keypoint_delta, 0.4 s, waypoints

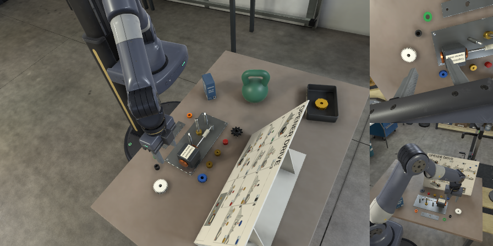R -173 675 436, 3 100 -2, 52 1 85, 60. Base. Camera 1541, -13 77 62, 99 17 0

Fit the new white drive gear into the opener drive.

R457555444492500504498501500 B500500500
